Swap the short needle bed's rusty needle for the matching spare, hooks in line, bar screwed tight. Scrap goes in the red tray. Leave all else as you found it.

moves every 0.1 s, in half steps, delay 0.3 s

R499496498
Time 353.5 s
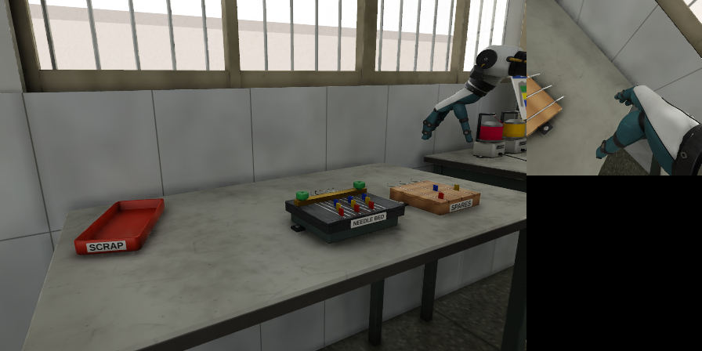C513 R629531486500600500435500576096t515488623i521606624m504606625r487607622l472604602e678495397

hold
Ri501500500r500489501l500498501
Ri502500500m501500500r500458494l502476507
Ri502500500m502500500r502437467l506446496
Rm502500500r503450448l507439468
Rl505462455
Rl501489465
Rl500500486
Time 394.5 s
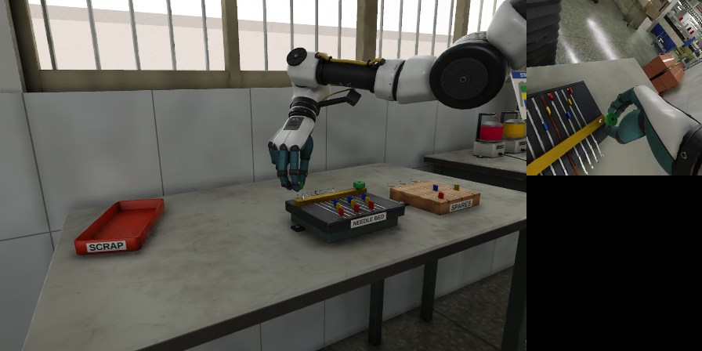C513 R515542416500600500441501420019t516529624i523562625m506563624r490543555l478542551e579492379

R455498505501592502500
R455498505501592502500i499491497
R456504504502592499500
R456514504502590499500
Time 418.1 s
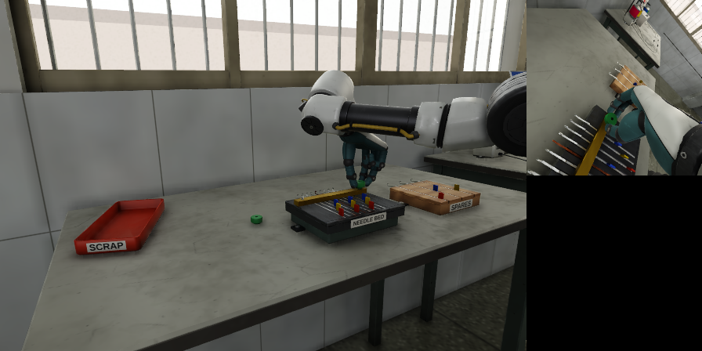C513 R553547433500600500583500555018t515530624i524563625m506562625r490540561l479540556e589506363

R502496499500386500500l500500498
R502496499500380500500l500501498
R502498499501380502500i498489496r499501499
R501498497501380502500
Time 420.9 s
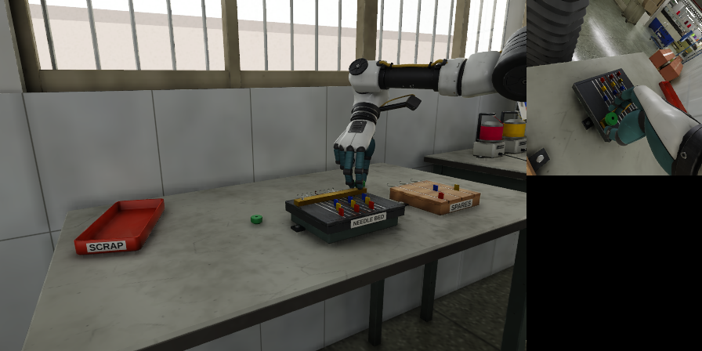C513 R553547433501600500434501424030t515524624i524570625m506570625r490540559l478541553e609488391

R497496495501584502500r500500502
R498496497501582502500r500500502
R498496497501578502500r500500502l500500501
R496496497501576502500
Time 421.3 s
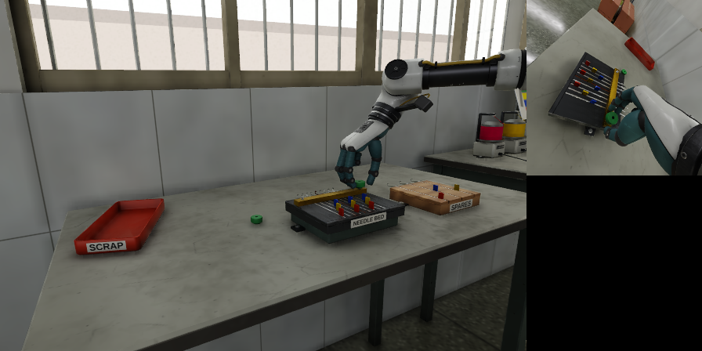C513 R554547433502600500403502475031t515524624i524570625m507570625r490540563l478540557e633485389

R496496497501580502500
R496498497501586502500l501499501
R499498498500592500500
R499498498500602500500
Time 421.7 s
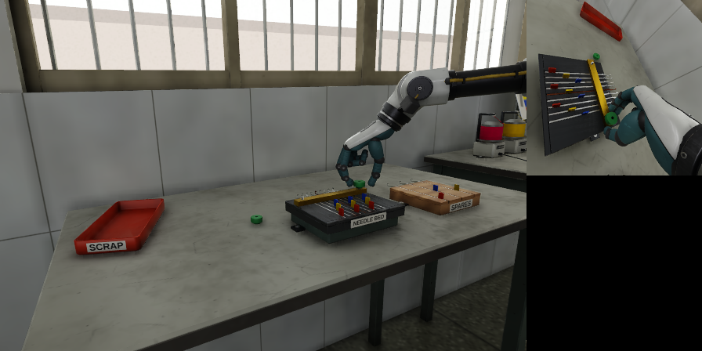C513 R553547433501600500407501536031t515524624i524570625m507570625r490540566l478540559e642486383

R499498498502612499500
R497500499501620497500
R497498499501622497500
R496498497499620498500
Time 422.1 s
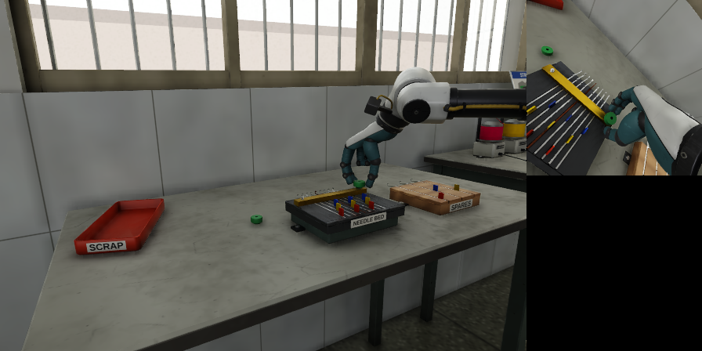C513 R553546433499600500449500586031t515524624i524570625m507570625r490540566l479539560e637499371

R498500497499622498500
R498498497499616498500
R498498497499604498500t500504500i500496500m500496500
R498496497499580498500t500502500i500499500m500499500
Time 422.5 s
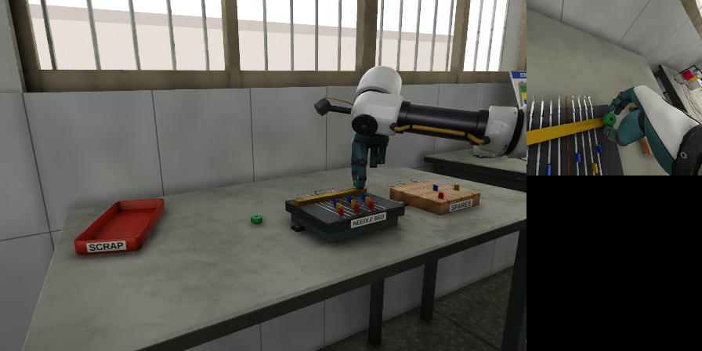C513 R553546433499600500519500598031t515524624i524570625m507570625r490540566l479539560e612511359

R501496497499552498500t501509498i499496499m500496499r500500499l500500499
R501496497499514498500t500504500i500495500m500495500r499500500l500500499
R501496497499484498500t500499500i500496500m500496500l500500501
R503496496499446498500i500497501m500496501r500500501l500500501
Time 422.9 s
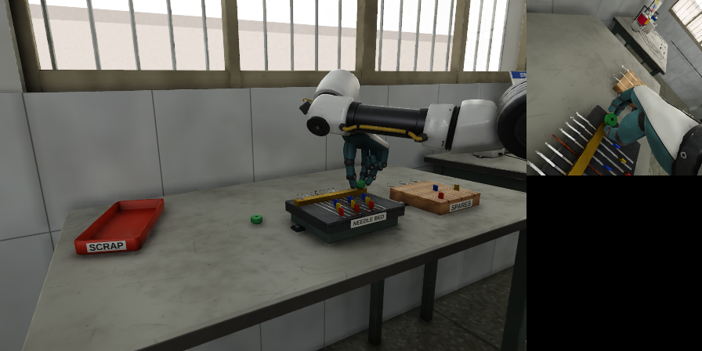C513 R553547433500600501581500558027t515526624i524568625m507568625r490540566l479539560e592508362

R501498497500416500500t500498500i500501500m500496500
R501498497500396500500t500508499i499497499m500497499r500500499l500500499
R501496497500386500500t501515497i499494498m499496498r500500497l501500497
R499496498500382500500t501516496i499493498m499495497
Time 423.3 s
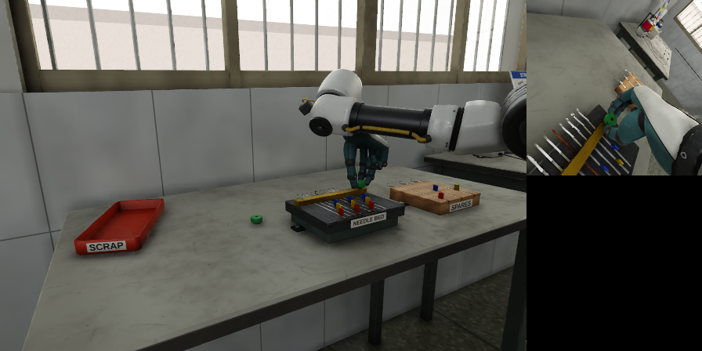C513 R553547433501600500569500573022t515526624i524564626m506563625r490540566l479539560e593508361

R499496498500380500500t500516495i499492498m500494497r500500497l501501497
R499496498499378503500t500517495i499491497m500493497r500500497l501500497
R499496498499380503500t501519494i499490497m500492497r500500497l500500498
R499496498498388501500t501520493i498489496m500491496r500500497l500500498
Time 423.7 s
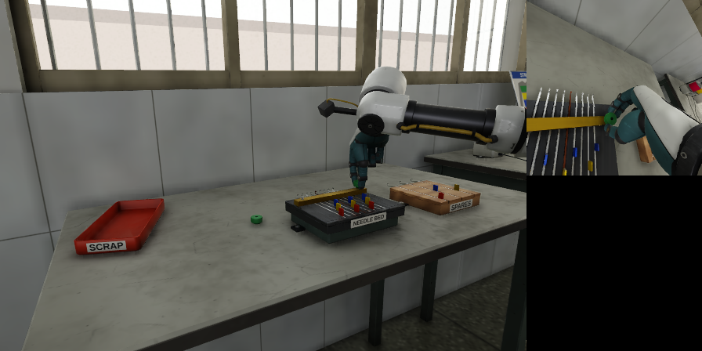C513 R553547433501600500496500600019t516529624i524564625m506562625r490540564l479539557e615510360

R499496498498402501500r500501497l500500498
R498496497498410501500t501519494l500501498
R501496497498416501500
R501496497498420501500r500501498l500501498
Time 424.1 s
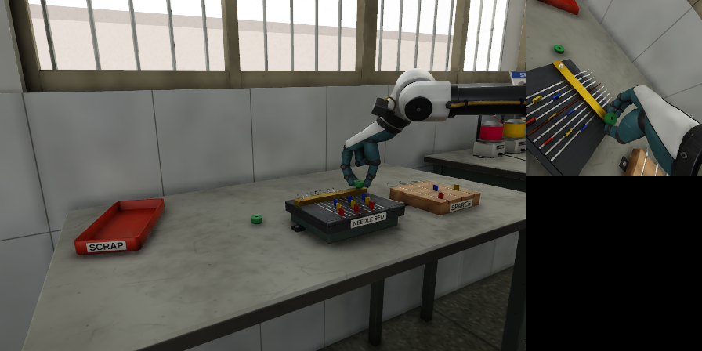C513 R553547433501600500425500567018t516530624i524564625m506562625r490540560l479540554e638497373

R501496497497422499500
R501496497499422498500
R501496497500422500500t503519494r499501499l500501499
R501496497498416501500
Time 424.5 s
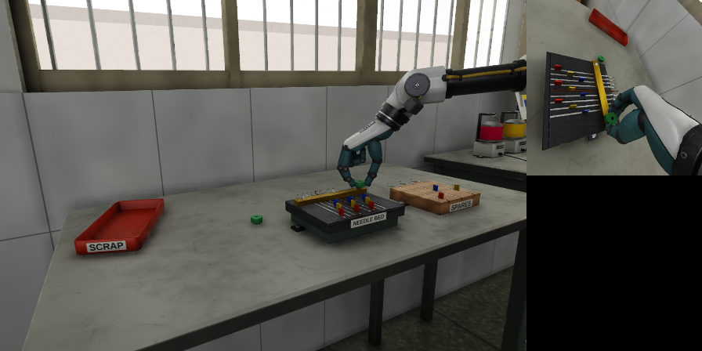C513 R553547433500600501401500514018t514530624i523564625m506563625r490541557l478541552e642485384

R501496497497406499500
R501496497500396500500t503516495i499491497m500492497r500501499
R503494496500394500500t503512496i499492498m500493497
R503494496500400500500t502509497i499494498m500495498
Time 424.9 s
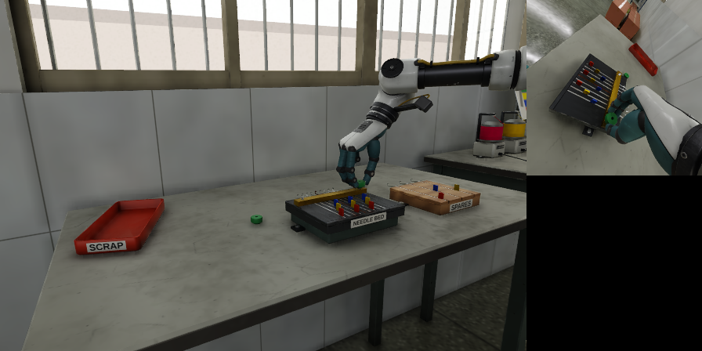C513 R553547433500600500409500459018t514530624i523564625m506563625r490542556l478542551e632485389

R502494495499422498500t500503499i499498499m500498499
R503494494499450498500t499499500i500501500m500501500r500499500
R504494495501476497500t499498500i500503500m500504500
R504494495502492499500t500497500i500505500m500505500
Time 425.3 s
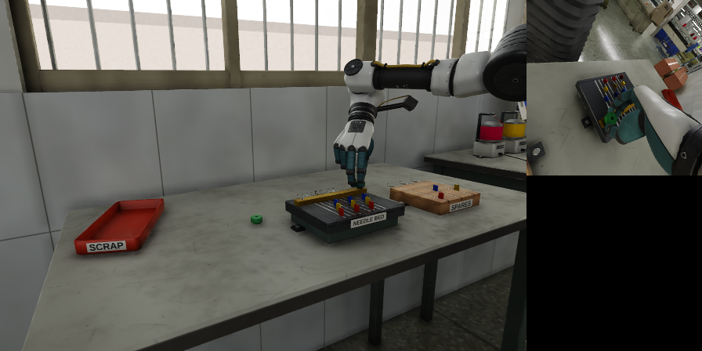C513 R553547433499600500457500410019t515529624i524564625m506563624r490543556l478542551e606488391

Rt500498500i500503500
R501496497500500500500r500500501l500500501
Rt500499500i500501500m500502500r500499502l500499501
Rr500499505l501498505
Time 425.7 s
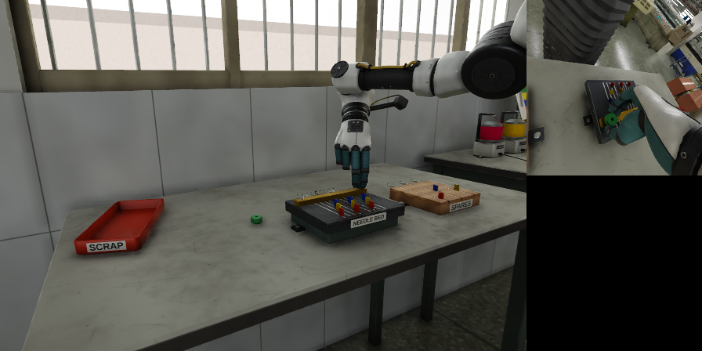C513 R553546433500600500471500404026t514526624i524568625m506567624r490542556l478542551e597487391

Rm500501501l501499503
R503496496500506500500r500501505l501499505
R503496496502518499500i500501501r500500505l500499504
R503498498503544501500t501499501r500499505l500499504
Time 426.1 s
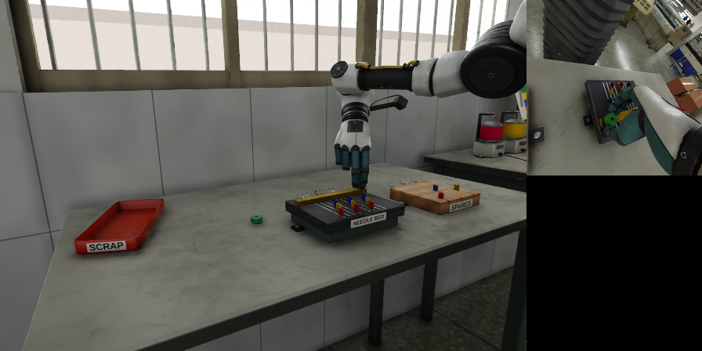C513 R553546433500600500471500404029t514525624i524569625m506569625r490541559l478540554e596487391

R502498499503574501500r500499503
R503496498501594502500
R503496496501606502500
R502496495499606503500
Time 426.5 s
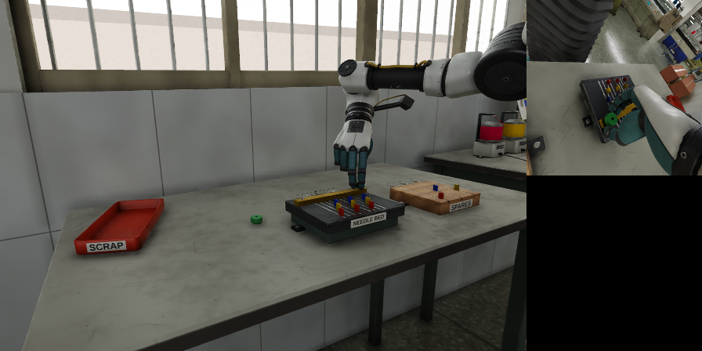C513 R553547433501600501452501412031t515524624i524570626m506569626r490540565l478539559e602488391

R499496494499596503500
R498496497499588503500
R496496497501580502500
R496496497501578502500
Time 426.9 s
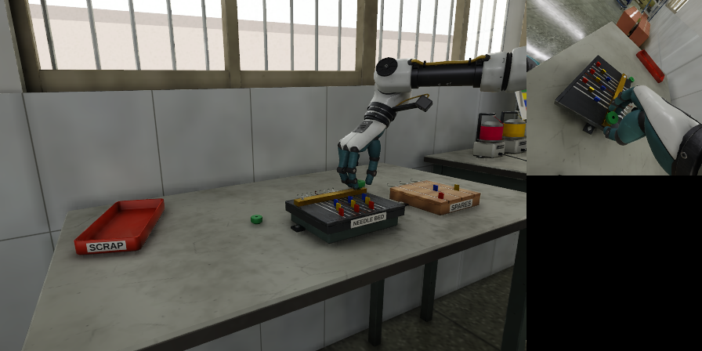C513 R554547433501600501407501464031t515524625i524570626m506569626r490540566l478539559e628486390

R496496497501578502500
R498498497501580502500
R498498497500584500500
R499498498500590500500
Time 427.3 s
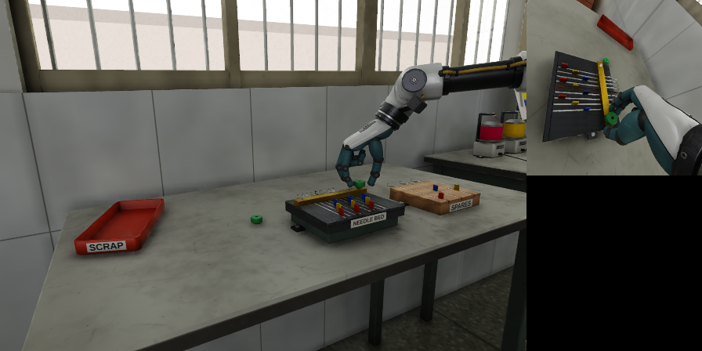C513 R553546433501600500402501519031t515524625i524570626m506569626r490540566l478539559e641484386

R497498499500600500500
R497498499500612500500
R497498499502620499500
R499498498501620497500
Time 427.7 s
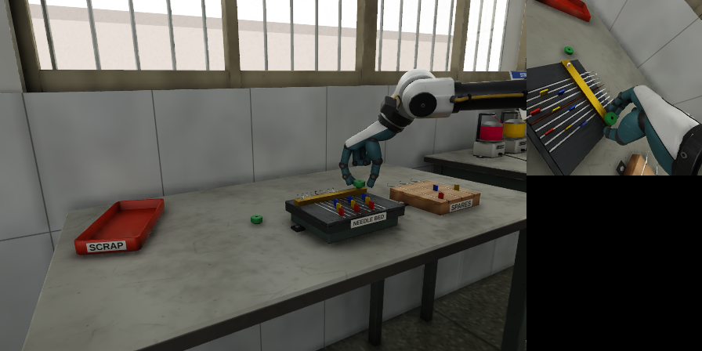C513 R553546433500600500423500564031t515524625i524570626m506569626r490540566l478539559e641494376

R498500497499622498500
R498500497499622498500
R496500497499618498500
R498498497499608498500t500503500i500497500m500498500
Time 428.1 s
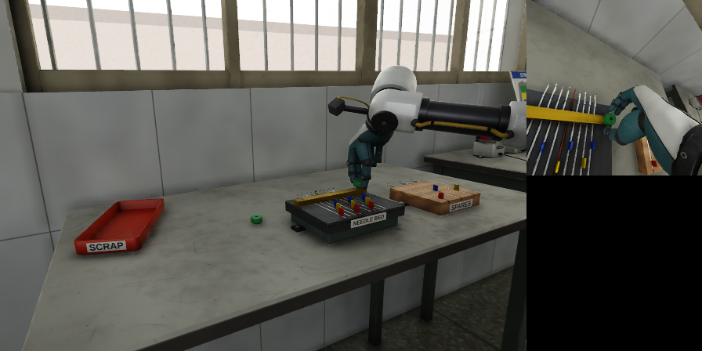C513 R553546433499600500503500600031t515524625i524570626m506569626r490540566l478539559e621509361

R498496497499588498500t500507500i500494500m500495500
R500496496499560498500i500494500m500495500
R501496497499524498500t500501500i500493500m500494500
R501496497499492498500t501503499i500497499m500497499
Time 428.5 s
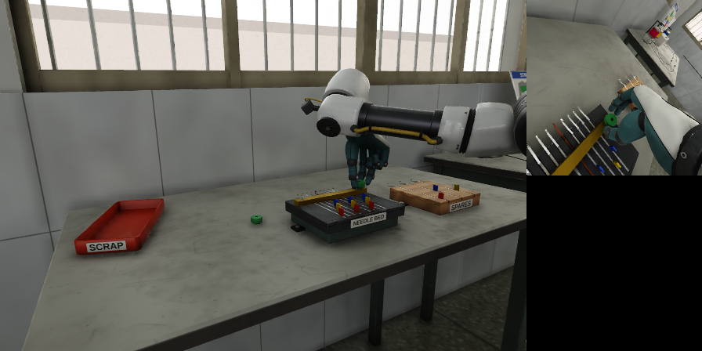C513 R553547433499600501573500569028t515525625i524568626m506568626r490540566l478539559e596509360

R501496497499458498500t502512497i499495498m500496498r500500499l501500499
R501498497498424501500t502521494i499492497m500494497r500500497l501500497
R501496497500400500500t502526491i498489496m500491496
R502496499500386500500r500500497l501500497
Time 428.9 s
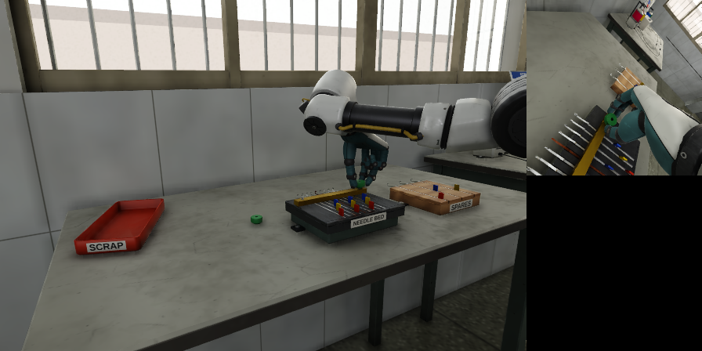C513 R553547433500600500580499560021t515527625i524563626m506563625r490540566l478539559e590507362

R502496499500382500500i498488496m499490496r500500497l501501498
R502496499500380500500t503523492l501501498
R502496499501378502500r500500497l500500498
R501496497501378502500
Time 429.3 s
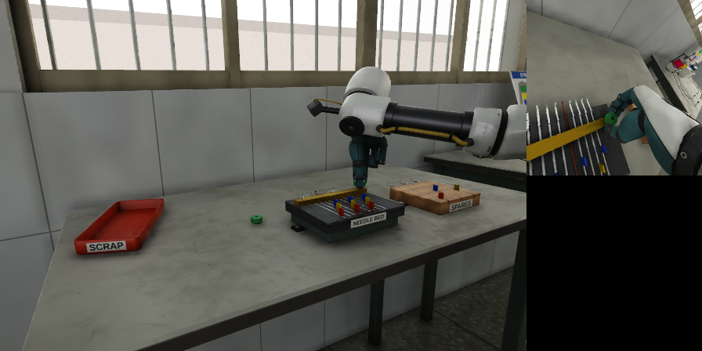C513 R553547433501600500523500597018t514530624i524563625m506563625r490540562l479539556e606511359

R501496497500386500500m500491496r500501497l500500498
R499498498498398501500
R499498498498406501500
R499496498498414501500r500501498l500501499
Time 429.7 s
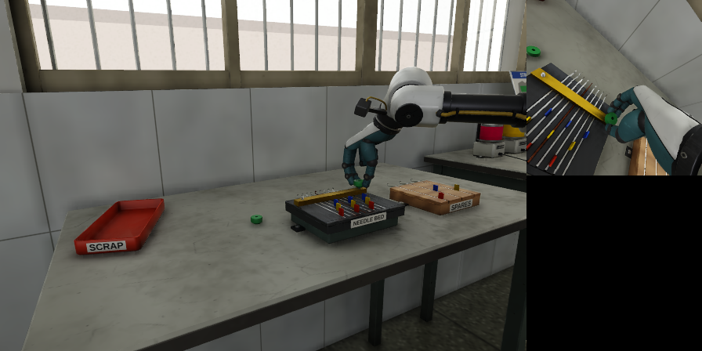C513 R553547433501600501443500582017t514530624i524563625m506563625r490540559l479539553e633503368

R501496497498418501500
R502496499498422501500
R502496499500422500500m500490496r499501499l500501499
R500496500500420500500
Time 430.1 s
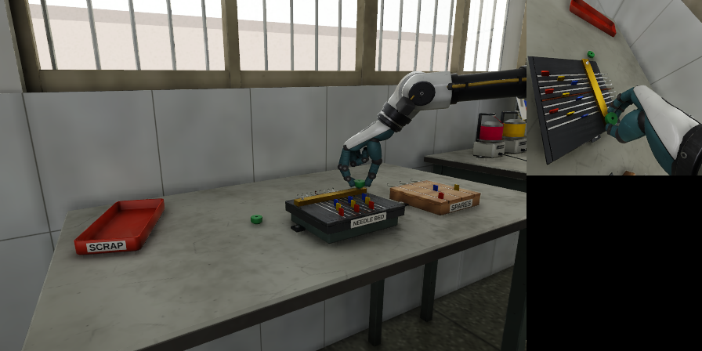C513 R553547433501600501405501532017t514531624i524563625m506563625r490541557l479540552e642488381

R499496498497418499500
R501496497497410499500
R501496497499398498500
R499496498499392498500
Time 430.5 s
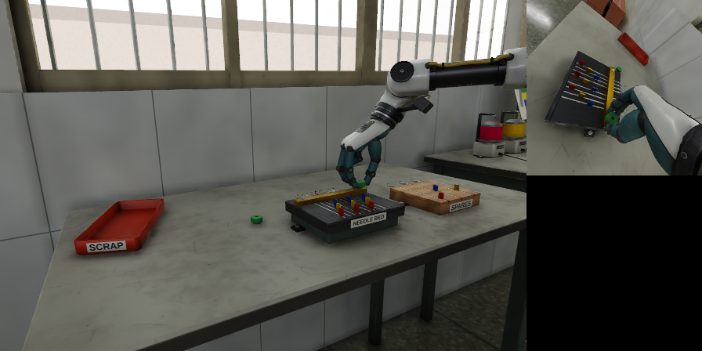C513 R553547433500600501403501478017t514531624i524563625m506563625r490542556l478542551e637484388

R499496498499394498500
R500494496497416499500
R502494495499444498500
R502496495500470500500
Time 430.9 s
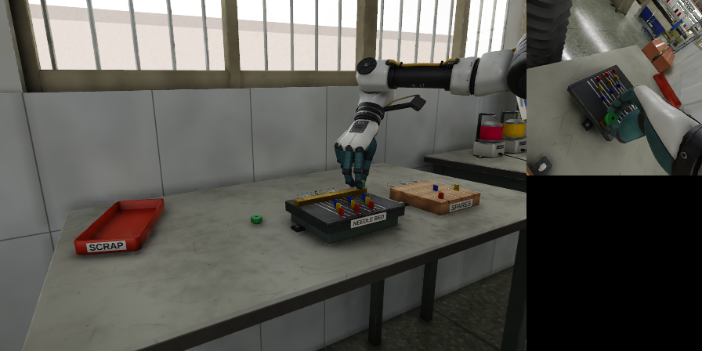C513 R553547433500600501440501420017t513531624i524563625m506564625r490542556l478542551e615488391

R502496495
hold
hold
R500494496
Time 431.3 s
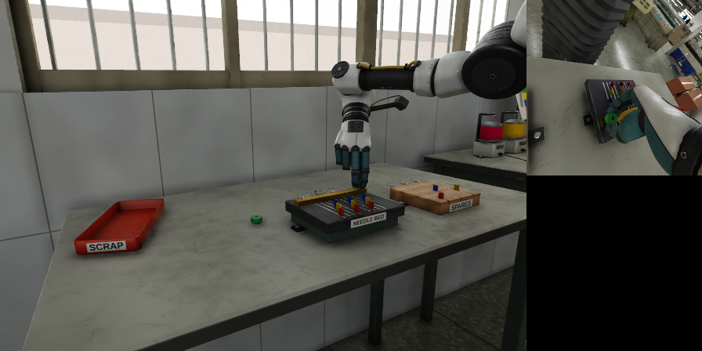C513 R553547433500600500471500404017t513531624i524563625m506563625r490542556l478542551e597487391

R501492497t505521493r500501500
R503492496t505520493i498489496m500491496
R503492496502500499500t504519494i498489497
Rm500492497
R501496497t503518494
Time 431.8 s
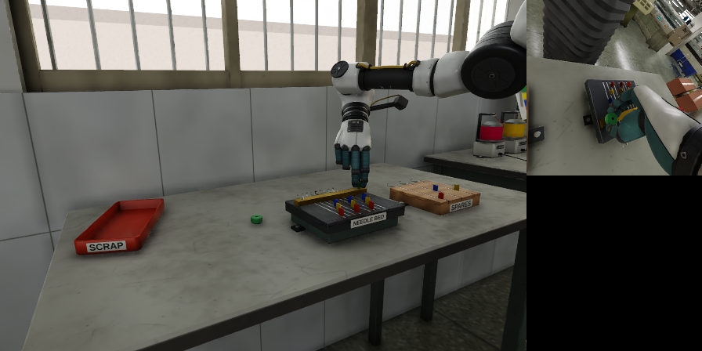C513 R553546433500600500472500404017t514531624i524563625m506563625r490542556l478542551e597487391

Ri498489496
Rt502518495
hold
R502488499500504500500t502518495i498490497m500493497
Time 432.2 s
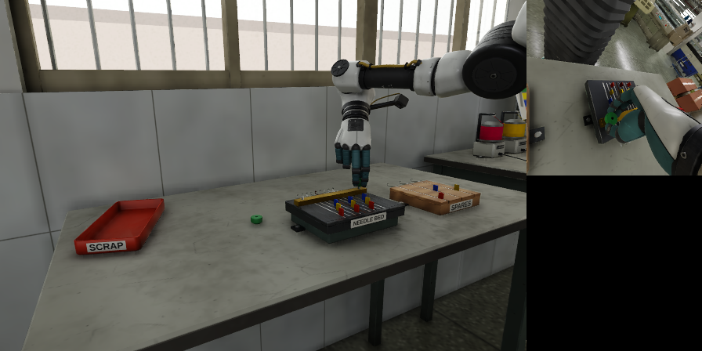C513 R553546433500600500472500404018t515530624i524563626m506563625r490543556l478542551e597487391

R502476503500512500500
R504474516500532500500
R506482536500560500500
R508490551500582500500
